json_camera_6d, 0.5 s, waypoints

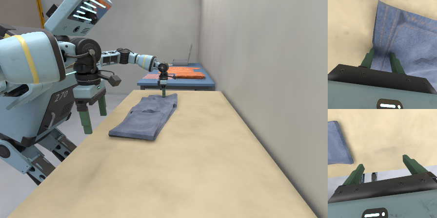R -212 35 586, 2 92 40, -6 40 -91, 110. L 0 -104 1423, 1 95 30, -5 30 -95, 44. Base. Camera 405, -1 -94 -34
{"right": {"position": [-0.212, 0.035, 0.586], "rotation": [0.998, 0.010, -0.062, -0.061, 0.401, -0.914], "gripper": 0.110}, "left": {"position": [0.000, -0.104, 1.423], "rotation": [0.999, 0.000, -0.049, -0.047, 0.297, -0.954], "gripper": 0.044}, "base": [0.000, 0.000, 0.000]}

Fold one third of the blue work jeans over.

{"right": {"position": [-0.211, 0.035, 0.586], "rotation": [0.998, 0.010, -0.062, -0.061, 0.400, -0.914], "gripper": 0.110}, "left": {"position": [-0.001, -0.097, 1.418], "rotation": [0.999, -0.001, -0.049, -0.047, 0.292, -0.955], "gripper": 0.029}, "base": [0.000, 0.000, 0.000]}
